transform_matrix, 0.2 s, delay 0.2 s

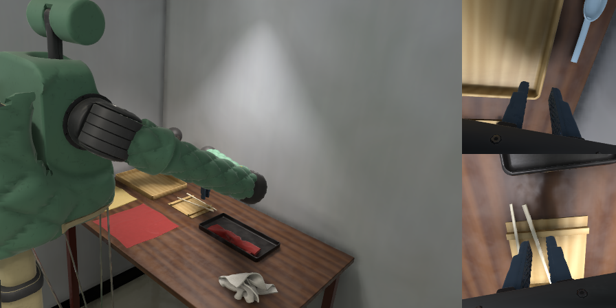R 787 90 91, 0 -1 -100, -99 -13 0, 20. L 875 385 96, 21 -1 -98, 98 -1 21, 27. Base. Camera -443 -1088 957, 71 60 -35, 67 -74 9
right matrix: 0.132 -0.991 0.002 0.787 -0.991 -0.132 -0.006 0.090 0.006 -0.002 -1.000 0.091; gripper: 0.020
left matrix: 0.015 0.978 0.207 0.875 1.000 -0.013 -0.009 0.385 -0.006 0.207 -0.978 0.096; gripper: 0.027
base: 0.000 0.000 0.000

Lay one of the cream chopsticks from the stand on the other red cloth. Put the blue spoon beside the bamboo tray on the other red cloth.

right matrix: 0.165 -0.986 -0.003 0.786 -0.986 -0.165 -0.004 0.128 0.004 0.003 -1.000 0.076
left matrix: 0.026 0.971 0.239 0.911 1.000 -0.026 -0.004 0.433 0.002 0.239 -0.971 0.083
